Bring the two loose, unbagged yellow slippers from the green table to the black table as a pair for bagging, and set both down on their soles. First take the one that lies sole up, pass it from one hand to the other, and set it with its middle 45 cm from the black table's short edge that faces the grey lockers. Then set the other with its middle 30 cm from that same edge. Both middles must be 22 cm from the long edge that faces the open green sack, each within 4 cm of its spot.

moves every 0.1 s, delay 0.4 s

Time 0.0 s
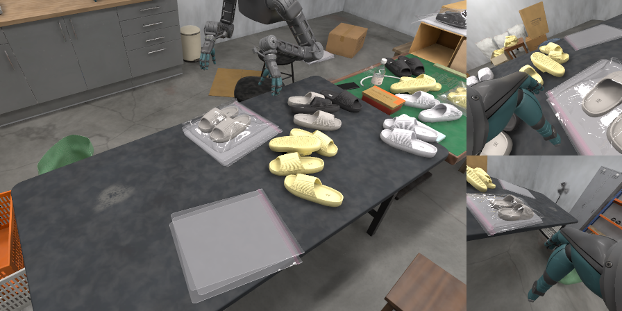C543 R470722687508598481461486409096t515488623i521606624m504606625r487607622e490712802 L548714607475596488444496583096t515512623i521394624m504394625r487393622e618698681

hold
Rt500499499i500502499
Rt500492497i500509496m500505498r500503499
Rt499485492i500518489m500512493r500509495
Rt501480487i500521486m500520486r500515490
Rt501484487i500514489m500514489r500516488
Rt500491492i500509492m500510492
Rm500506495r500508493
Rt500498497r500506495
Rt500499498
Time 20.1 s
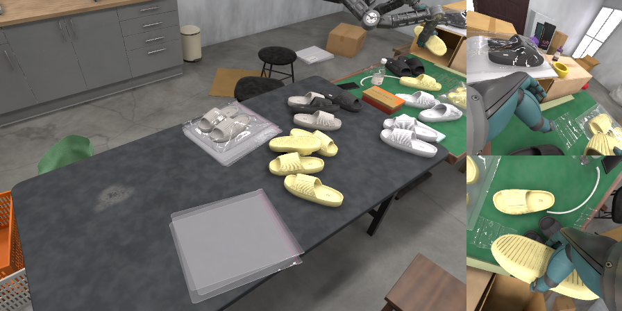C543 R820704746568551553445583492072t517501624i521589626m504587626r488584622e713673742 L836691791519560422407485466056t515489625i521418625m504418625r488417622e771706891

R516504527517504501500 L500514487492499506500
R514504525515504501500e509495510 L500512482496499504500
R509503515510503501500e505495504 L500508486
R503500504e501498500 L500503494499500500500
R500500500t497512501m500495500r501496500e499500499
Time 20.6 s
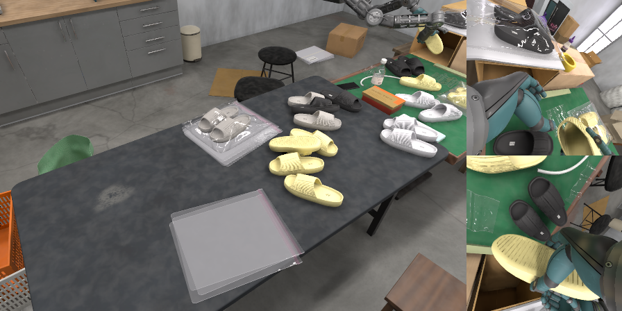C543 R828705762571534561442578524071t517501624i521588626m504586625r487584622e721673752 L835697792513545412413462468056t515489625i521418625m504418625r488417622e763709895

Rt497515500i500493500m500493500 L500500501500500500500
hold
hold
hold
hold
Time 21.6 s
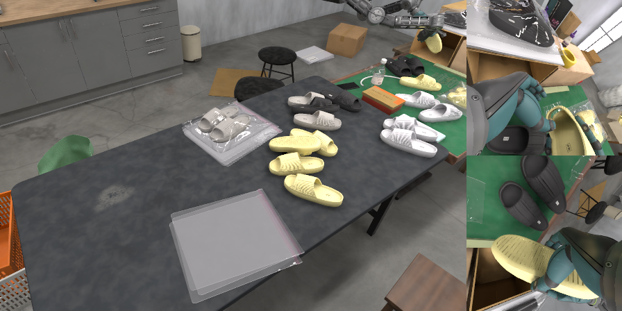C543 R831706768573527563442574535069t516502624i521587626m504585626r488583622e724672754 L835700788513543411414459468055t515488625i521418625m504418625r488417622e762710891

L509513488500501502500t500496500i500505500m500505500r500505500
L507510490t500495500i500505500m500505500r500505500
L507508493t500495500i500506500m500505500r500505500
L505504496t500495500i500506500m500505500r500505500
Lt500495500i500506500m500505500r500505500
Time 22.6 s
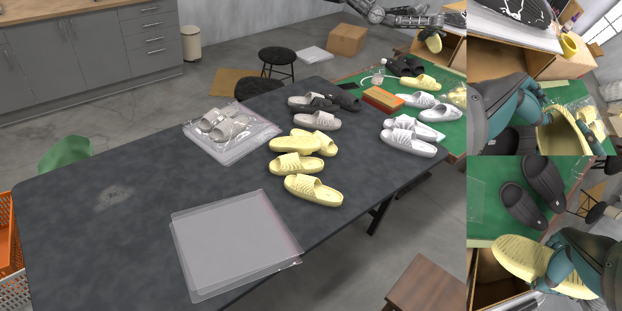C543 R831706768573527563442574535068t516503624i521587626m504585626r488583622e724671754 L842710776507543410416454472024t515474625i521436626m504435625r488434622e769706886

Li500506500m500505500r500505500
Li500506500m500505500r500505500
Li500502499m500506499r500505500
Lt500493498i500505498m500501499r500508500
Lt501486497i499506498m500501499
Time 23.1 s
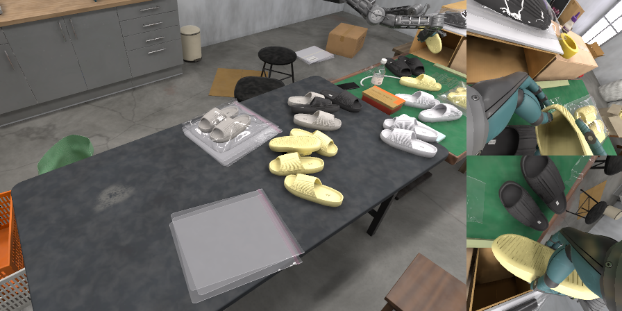C543 R831706768573527563442574535068t516503624i521587626m504585626r488583622e724671755 L842710776507543410416454472014t515473625i521445626m504443626r488442622e769706886

Rt499510500i500496500m500496499r500497500 Lt501480494i499509496m500501498
Rt500503500i500499500m500498500r500499500 Lt501481494i499510495m500502498
R499500499t500499500i500501500m500501500r500501500 Lt501482495i499513495m500504499r500501500
R498499497t500497500i500503500m500503500r500503500 L500500501
R495498494t500497500i500504500m500504499r500504500 Li499512495
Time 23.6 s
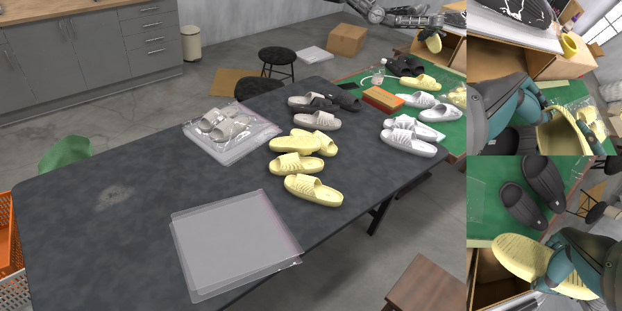C543 R831706768573527563442574535068t516503624i521587626m504585626r488583622e724671754 L842710776507543410416454472007t515470624i521448626m504447624r488451622e769706886

R486495486499500500500t500487498i500512500m500518499r501516500
R475492477498500500500t500477492i500529490m501532492r501531493
R467490467494499500500t498478490i500527488m501527491r501529491
R465490462489497500500t499490495i500513493m500512494r500515494e470506471 L499499499500501499500t504483494i500506497r501505497
R470492463485495499500t500500499m500500499r499503498e473497469 L499495497503502495500
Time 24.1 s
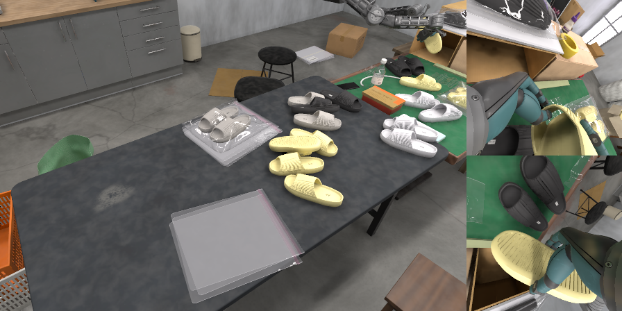C543 R829705766573527563442574535088t516494624i521597626m504595626r488593623e722673753 L842710776507543410416454471003t515468624i521451625m504450624r488453622e769706886

R476494467483494499500t501502501i501501498e479493474 L499490495507503491500
R483498474482494500500i501502498e486492482 L498487494509504488500
R489500478481495500500t500501500i500503497 L498487495510504487500
R493501481481495499500m500499500 L498487494511505486500
R495502482482495499500i500504497 L497486493511505486500i499505498m500502498
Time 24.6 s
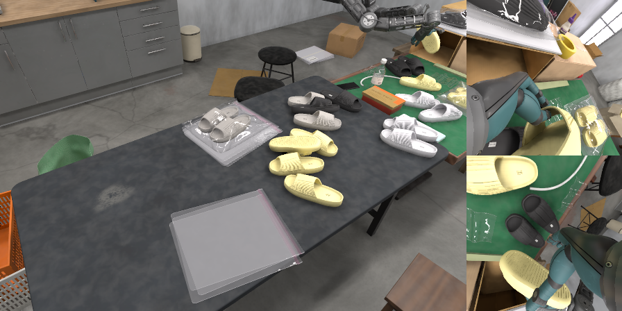C543 R814701750571537560442579519096t515475616i521617619m504619618r488619615e710676741 L841709776508545411413459472002t514468624i521453624m504449624r487452622e770706886

R497504484482495500500 L497486493511505486500
R498504486481495500500 L497486493511505486500
R499505487481495500500 L497487493511505486500e513491497
R500506487481495500500e498499499 L497487493511505486500
R500508487481495499500 L497487494511505486500
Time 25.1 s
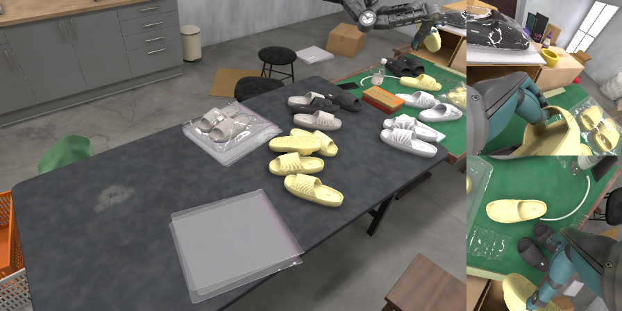C543 R809702738566555551443581486096t515477617i521616620m504617619r488618615e705673734 L840703773514559420404487474001t515468624i521453624m504450624r487452621e775704884

R500510488481495499500 L497487493511505486500
R499511488482495500500 L496487493511505486500
R499512488482495500500 L497487493511505486500
R500515488481495499500 L497487493511505486500
R500517488481495499500 L496488493511505486500
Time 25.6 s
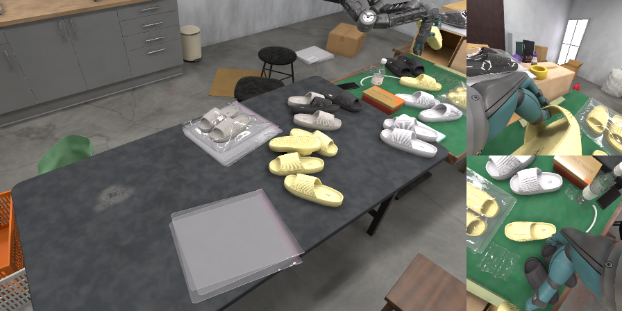C543 R809706731563569535447571454096t515477617i521616620m504617619r487618615e703671732 L839697770524570432403517483002t515468624i521452625m504450623r487453621e781700882

R499519488481495499500 L496487493511505486500e511490496
R499520488481495500500 L497487493511505486500e512490497
R499523488482495500500 L497488493511505485500e511491496
R499524488482495499500 L496488494511505485500e509491496
R499527488481495499500 L496488494511505486500e509491496
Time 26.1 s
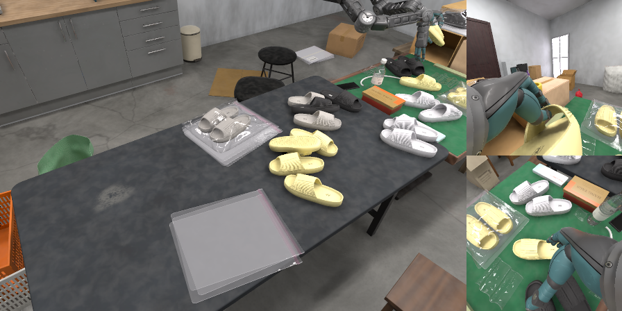C543 R808714723561577516453552429096t515477617i521616620m504617619r487618615e701672731 L838690767537574445410543498002t515468624i521452625m504450623r488453621e785696880

R499529488481495499500 L496488493511505486500e509490496
R499530489482495500500 L497489493511504487500e509491496
R499529489483496500500 L497489494510504488500
R500527490485496499500 L497490495509504489500
R500523493488497499500 L498492496507504490500
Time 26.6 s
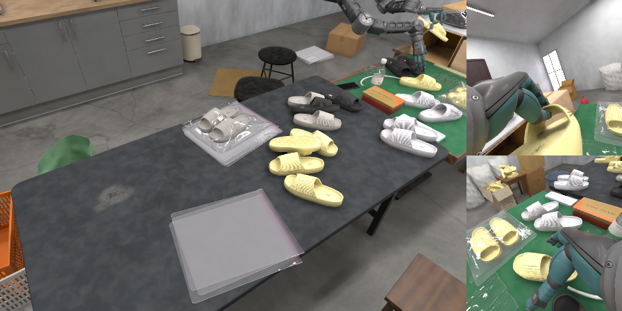C543 R808728716562578493462522410096t515477617i521616620m504617619r487618615e698676732 L836684764554572457427566518002t515468624i521452625m504450623r488454621e792690878

R499513496493498500500 L498495497504502494500
L500498499502501498500
R500500499
L500500500500500500500
hold
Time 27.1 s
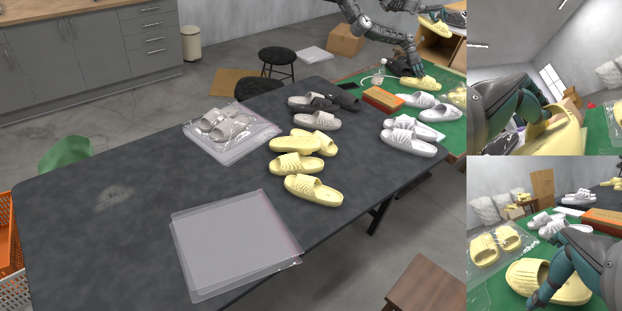C543 R808740711564574479468501405096t515477617i521616620m504617619r487618615e699680736 L836679761564567463441574532002t516468624i521452625m504450623r488454621e795687877

hold
R503509499t500503502i500492503m500496503r500494504e506500504
R506519498t500504503i500486506e511502509
R508526497500500499500i500488504m500495503r500494504e514505514
R508526497t500503501m500495503r500493503
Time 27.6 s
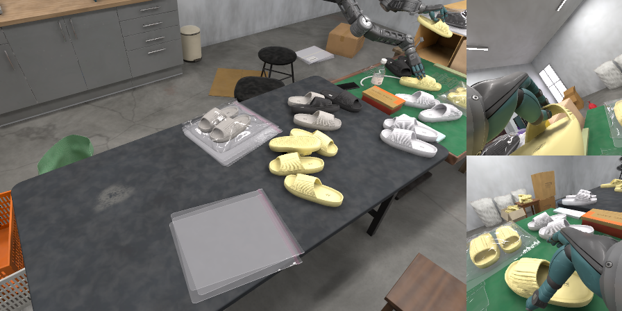C543 R808741710564574479469500405096t515477617i521616620m504617619r487618615e699680736 L835679761565567464442574533002t516468624i521452625m504450623r488454621e795687877

R507524497t500502501i500495500m500495503r500493503
R506521498t500505503i500495500m500495503r500494502
R505517498i500495500m500495502r500495501
R504514499501500500500t500506503i500495500m500495501r500495500
Rt500507502i500495500m500495500r500496500
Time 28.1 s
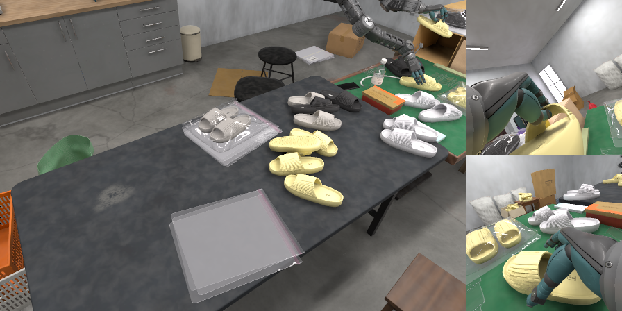C543 R811751709564574479469501405096t515482620i521601625m504611623r488609621e704682741 L835679761565567464441574533002t516468624i521452625m504450623r488454621e795687877

R501503500t500502501i500499500m500495500r500496500
Rm500495500r500496500
Rm500495500r500496500
Rm500495500r500496500
Rm500495500r500496500
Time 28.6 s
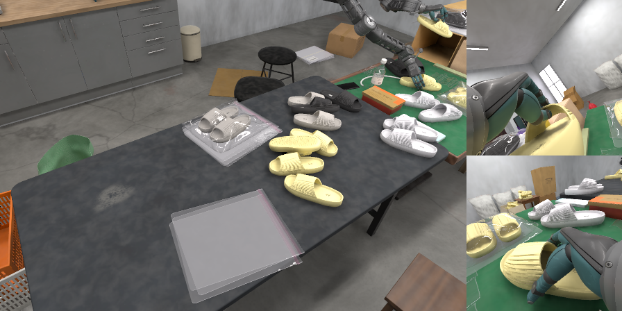C543 R814758709564574480469501405096t516485622i521596625m504602625r488600622e709683748 L835679761565567464441574533002t516468624i521452625m504450623r488454621e795687877

Rm500495500r500496500
Rt499501500i500498500m499500500r500495500
Rt499507502i500495501m500499500
R500500500t500513503i500492501m500498500r500499500
Rt500516504i500491501m500496500r500499500
Rt500513503r500498500
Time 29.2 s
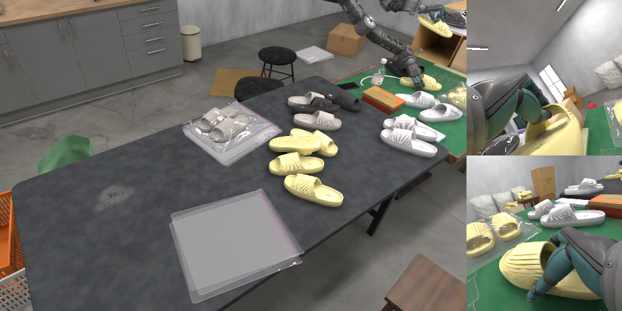C543 R813758708564574480469501405094t516486623i521595625m504595625r488594622e710683749 L835679761565567464441574533002t516468624i521452625m504450623r488454621e795687877

Rt500513503i500487500m500492500r500497500
Rr500496500
Rt500511502
Rr500496500
R500491499
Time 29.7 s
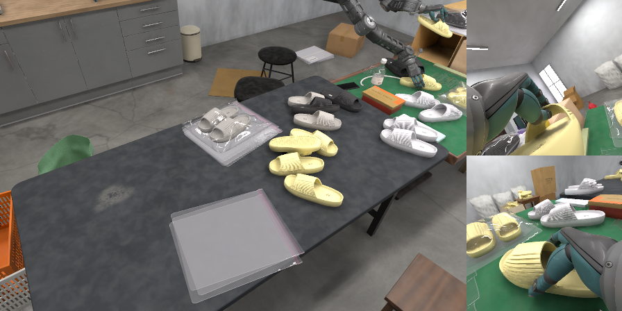C543 R814758709564574480469501405085t516494625i521593625m504594625r488593622e710683749 L835679761565567464441574533002t516468624i521452625m504450623r488454621e795687877

R501475499500499500500i499489500r500496500
R503458498500498500500e487488475
R504448498500497500500e487483472
R504445498499497500500t501511501i500490500m500496499r500498500e488482474
R504445498500497500500e490482478
R505445498500496500500t501511501m500496500e492481480
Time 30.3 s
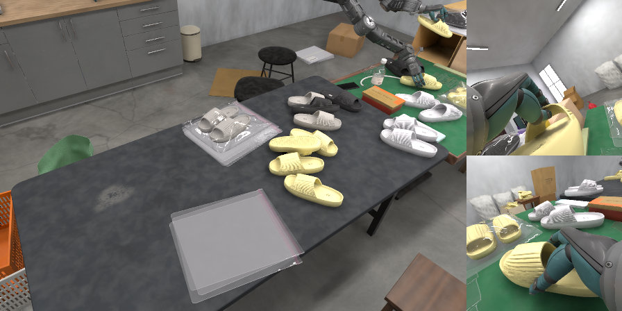C543 R813754709564574480469501405078t515497625i521590625m504590626r488589622e708683746 L835679762565567464441574533002t516468624i521452625m504450623r488454621e795687877

R507444497500494500500t501512501i500490500r500498500e493480482
R508445496500493500500e495481484
R508446495500493500500e496479485
R510447495499492500500e497477486
R511449494499490500500
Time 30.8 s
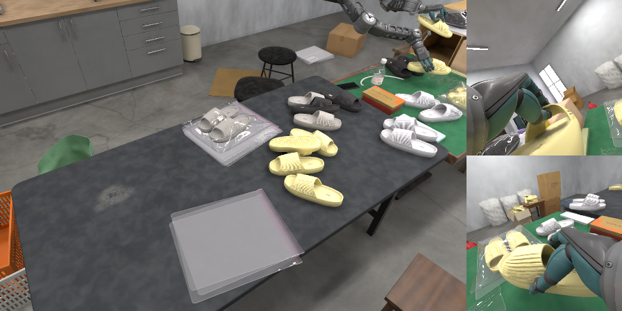C543 R815726708565574483474501403075t516497625i521586625m504587625r488587622e702673733 L835679761565567464441574533002t516468624i521452625m504450623r488454621e795687877

R511455494500490500500
R510463494500491500500
R508475496500493500500
R504487498
hold
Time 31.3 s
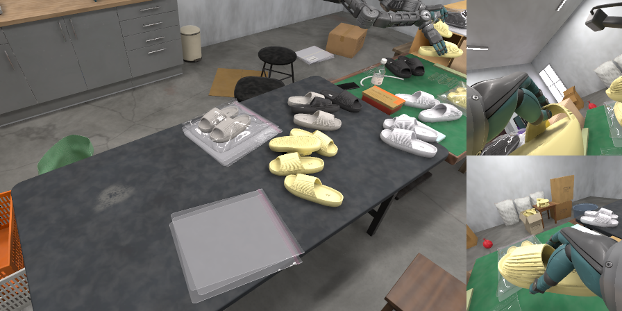C543 R820698706567574492488500401073t516498625i521585626m504586625r488586622e700662725 L835679761565567464441574533002t516468624i521451625m504450623r488454621e795687877

R500500500
Rt500512501m500497500r500498500
hold
hold
B499497499
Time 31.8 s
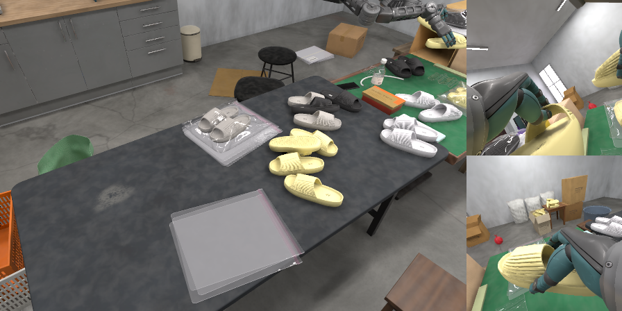C543 R823687705567574499498500400072t516498625i521585626m504586625r488586622e700658723 L835679761565567464441574533002t516468624i521451625m504450623r488454621e795687877

B497492496
B495485493
B493479490
B490473487
B488467485
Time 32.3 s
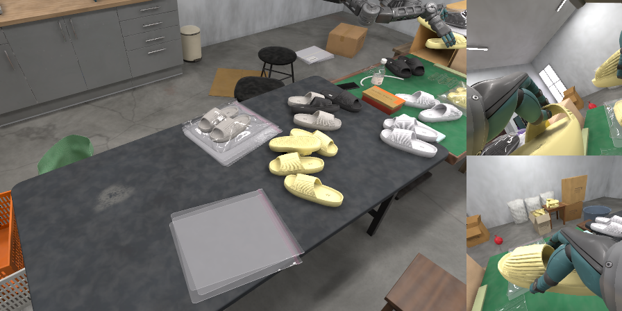C543 R822687704567574499498500400072t516499625i521585626m504585626r488585622e700658723 L835679761565567464442574533002t516468624i521451625m504450623r488454621e795687876

L499500500 B488461483
B487456480
B485451477
B484446475
B485441474
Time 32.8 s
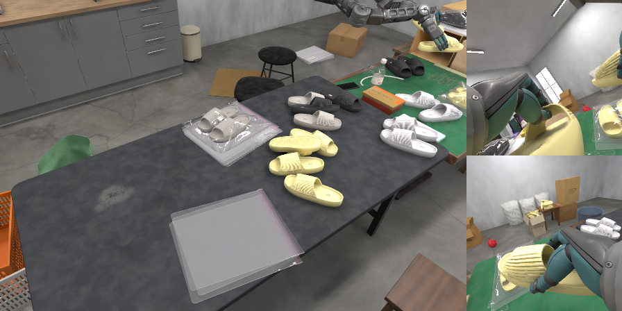C543 R804687691567574496494500400071t516499625i521585626m504585626r488585622e685658716 L819679747563567461443574535002t516468624i521452625m504450623r488454621e785687866

B485437472
B485434471
B486430470
B487428469
B488426468
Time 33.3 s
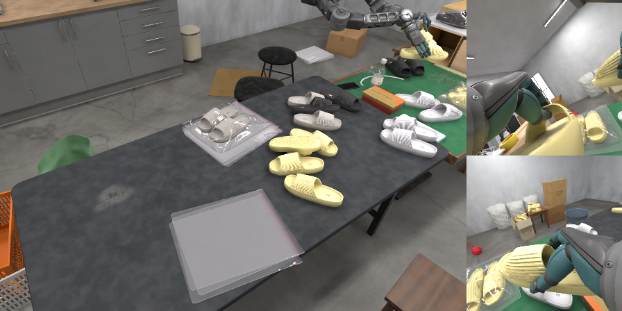C543 R767687664566574490485500401071t516499625i521585626m504585626r488585622e652658701 L787679719559567456446574540002t516468624i521451625m504450623r488454621e765687841

Lt501483495i499507497 B490425467
B492424467
B494424468
B496425468
B497427469
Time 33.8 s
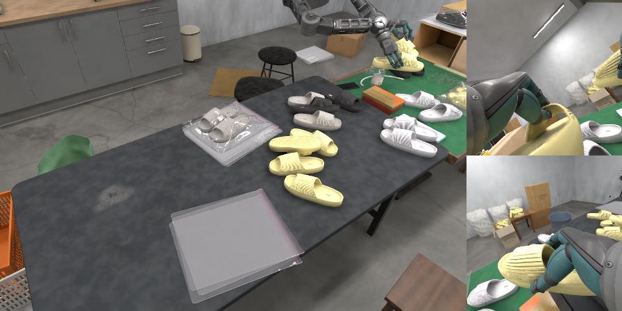C543 R717687631565574482474500403071t516499625i521585626m504585626r488585622e607658681 L743679683554567449451574546002t516468624i521451625m504450623r488454621e735687809

B499429469
B501431471
B502435472
B503439474
B504444475
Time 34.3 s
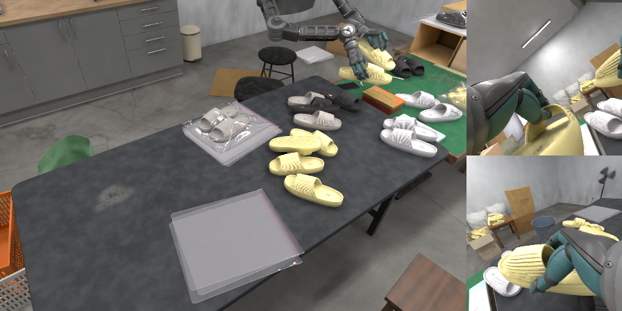C543 R664687599562574475463500407071t516499625i521585626m504585626r488585622e560658662 L696679648548567443457574551002t515468624i521452625m504450623r488454621e702687774

B505448477
B505454479
B505459482
B505465485
B504471488
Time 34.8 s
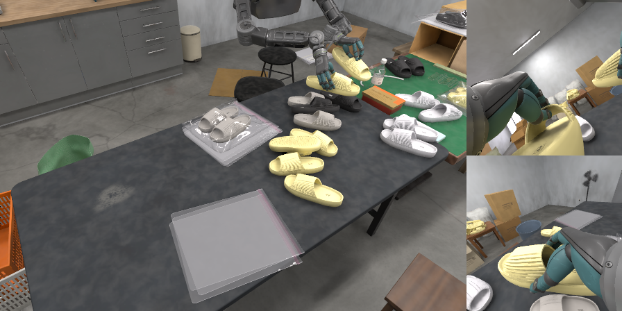C543 R616687573559574469453500412071t516499625i521585626m504585626r488585622e515658645 L652679618542567438462574555002t515468624i521452625m504450623r488454621e668687739

B503478490
B503485493
B502491496
B501496498
B501496498
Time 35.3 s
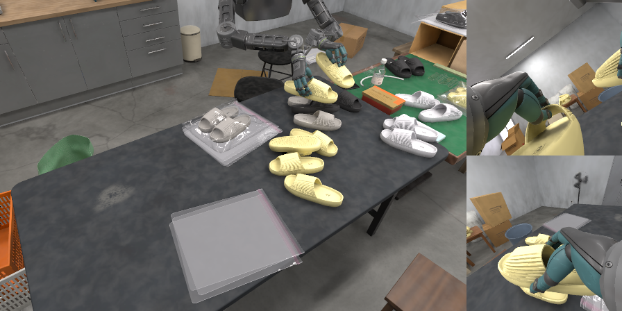C543 R592687561558574466449500414071t516499625i521585626m504585626r488585622e497658639 L631679604538567436465574557002t515468624i521452625m504450623r488454621e654687726

B502491496
B503484493
B504477490
B506470487
B507465485
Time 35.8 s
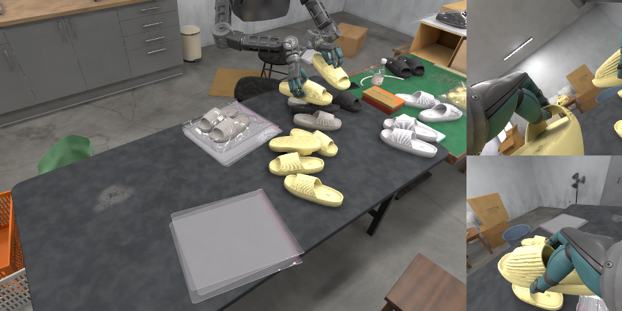C543 R587687559557574465448500415071t516499625i521585626m504585626r488585622e491658637 L627679601538567436466574558002t515468624i521452625m504450623r488454621e650687722

B509460482
B511455480
B512450478
B514445476
B516442474
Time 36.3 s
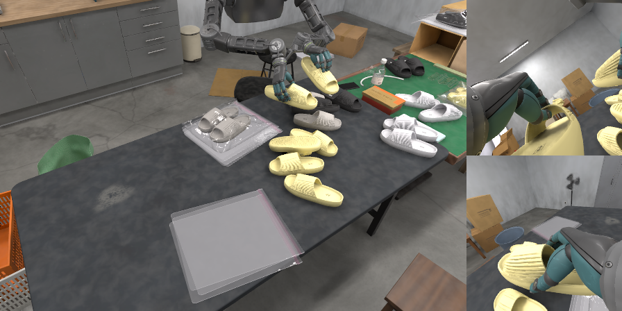C543 R567687549555574462444500417071t516499625i521585626m504585626r488585622e476658632 L608679590535567434469574559002t515468624i521452625m504450623r488454621e638687711

B518438473
B521436472
B523433470
B525431469
B527430468
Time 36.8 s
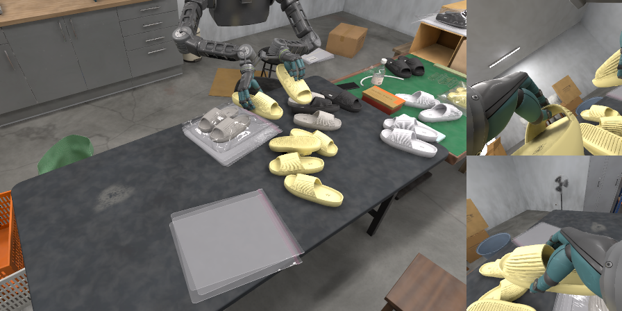C543 R526687531552574458437500422071t516499625i521585626m504585626r488585622e445658622 L571679568529567432474574562002t515468624i521452625m504450623r488454621e613687687

B529430468
B531431468
B533432468
B534433469
B534434469
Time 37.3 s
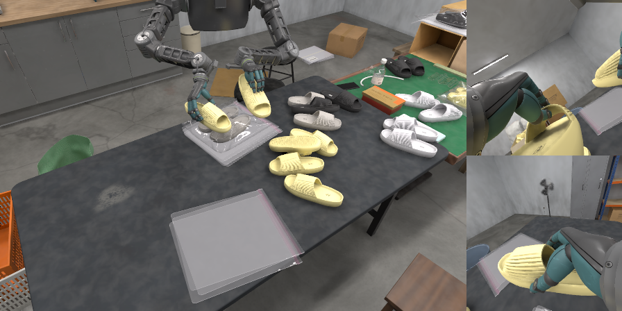C543 R473687509547574452429500430071t516499625i521585626m504585626r488585622e403658609 L522679541521567429481574564002t515468624i521452625m504450623r488454621e577687655

B535437470
B536441471
B535444472
B533448473
B532452475
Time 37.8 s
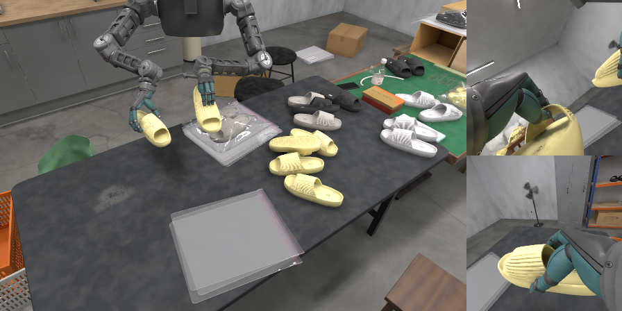C543 R418687489541574447421500438071t516499625i521585626m504585626r488585622e360658597 L470679515513567427488574566002t515468624i521452625m504450623r488454621e538687622

B531457477
B529461480
B526466482
B523470484
B520475486
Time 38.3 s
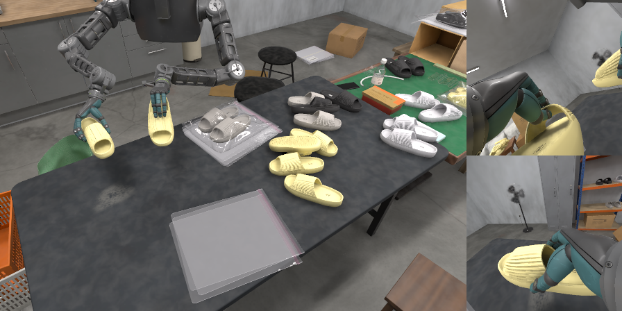C543 R369687473535574443415500447071t515499625i521585626m504585626r488585622e318658586 L423679493505567426495574567002t515468624i521452625m504450623r488454621e498687590

Lt501482494m501501500 B516480489
B512486492
B508491495
B504495497
hold
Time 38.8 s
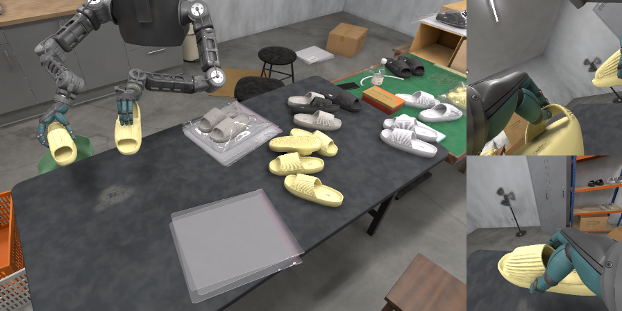C543 R344687465532574441413500451071t515499625i521585626m504585626r488585622e301658581 L400679483501567426499574567002t515468624i521452625m504450623r488454621e481687577

hold
hold
hold
hold
hold
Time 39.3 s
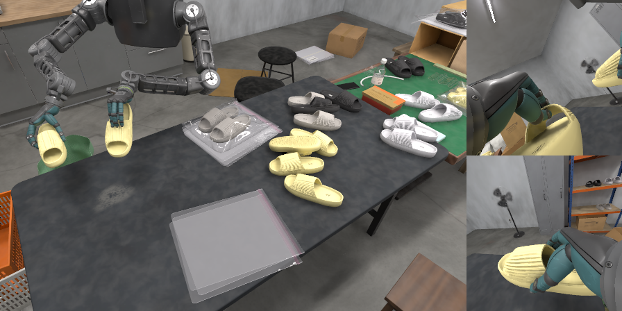C543 R338687464532574441412500453071t515499625i521585626m504585626r488585622e295658580 L394679481500567426500574567002t515468624i521452625m505450623r488454621e475687573

hold
R502507498500500501500 L499517501499497500500
R503515497 L497535503498493499500
R504522497499500502500 L496550506497489499500e481516512
R504524497499501503500 L495551507496487499500e475515511
R506526495499501503500 L494549506495485499500e468513511
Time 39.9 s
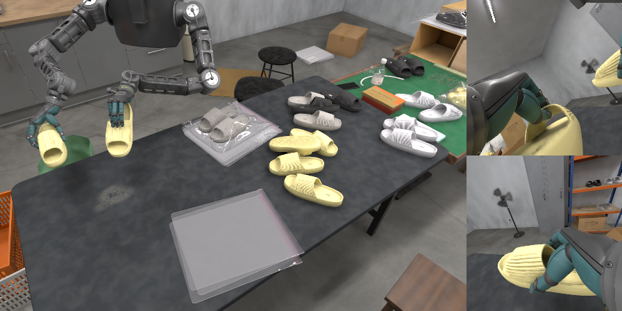C543 R338687464532574441412500453071t515499625i521585626m504585626r488585622e295658580 L394679481500567426500574567002t515468624i521452625m505450623r488454621e475687573

R506525494499501503500 L494545507495483499500e461510510
R505525495499500503500 L494542507495483499500e458506508
R505523496499500502500 L494543507496485499500e458504508
R505520496499500502500 L496547505497489499500e462502508
R504518496499501502500 L497550504498493499500e467498504
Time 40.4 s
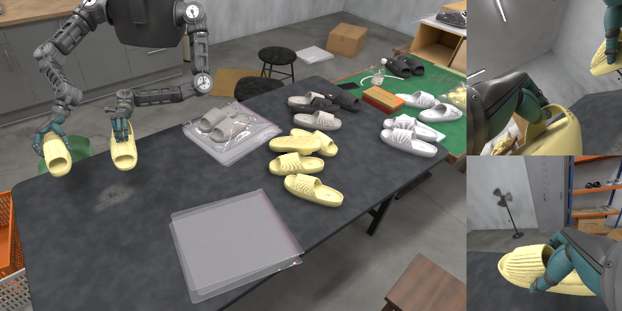C543 R340698462528575440412496453071t515499625i521585626m504585626r488585622e299662579 L393701483516562423488578561002t515468624i521452625m505450623r488454621e464694578

R503516497 L499547502499496499500e473493498
R503513497499500501500 L500540500500498500500e476490496
R503510498499500501500 L501532500e478491496
R502509498 L500524500e481493498
R501505499500500501500 L500513500
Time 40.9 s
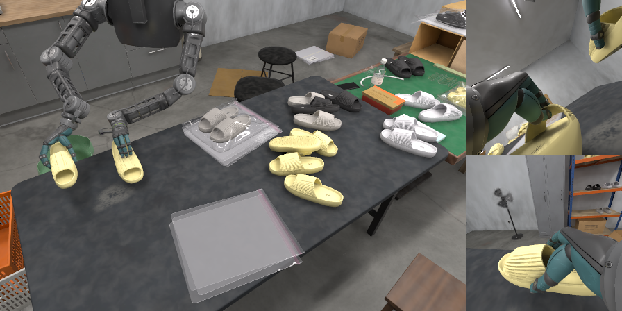C543 R343710459525575438412491454071t515499625i521585626m504585626r488585622e306666578 L391725486535556425476583551002t515468624i521452625m505450623r488454621e444696582

L501506499
hold
hold
hold
R500500500
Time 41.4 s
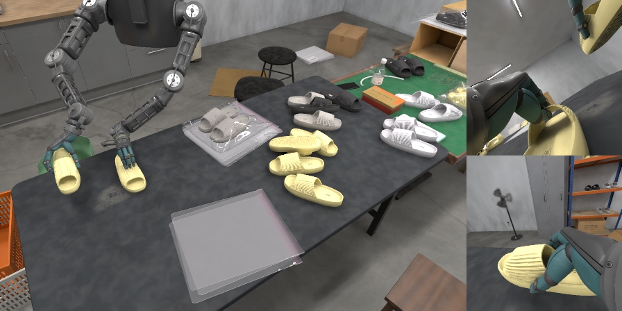C543 R344715458523575438412489455071t515499625i521585626m504585626r488585622e310668577 L390740486536555425476583550002t516468624i521451625m505450623r488454621e434691581

Lt501491497i499503499r500501500
Lt500501500i500499500m500501500r500501500
Lt500502500i500498501m500498500r500498500
Lt500503500i500496501m500495500r500497499
Lt500508500i501485501m500488501r499483501
Lt500522499i501468498m500477501r499473502
